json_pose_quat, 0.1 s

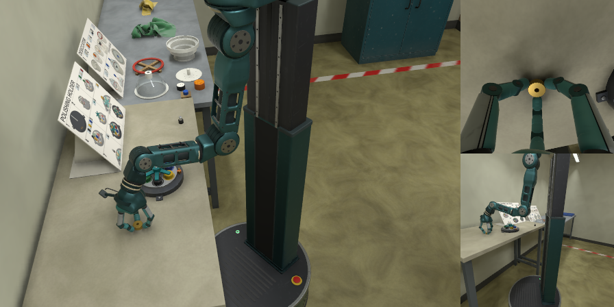R 448 -84 17, 0 0 -100, -100 -6 0, 31, tips 0 -25 152, 20 12 153, -21 12 152. Base. Camera 761 757 1018, -50 -57 -65, -73 68 -4
{"arm": {"position": [0.448, -0.084, 0.017], "rotation": [0.001, 0.727, -0.686, 0.000], "gripper": 0.031, "thumb": [0.000, -0.025, 0.152], "index": [0.020, 0.012, 0.153], "middle": [-0.021, 0.012, 0.152]}, "base": [0.000, 0.000, 0.000]}

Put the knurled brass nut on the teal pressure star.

{"arm": {"position": [0.447, -0.084, 0.017], "gripper": 0.013, "thumb": [0.000, -0.014, 0.148], "index": [0.008, 0.005, 0.147], "middle": [-0.011, 0.006, 0.147]}}
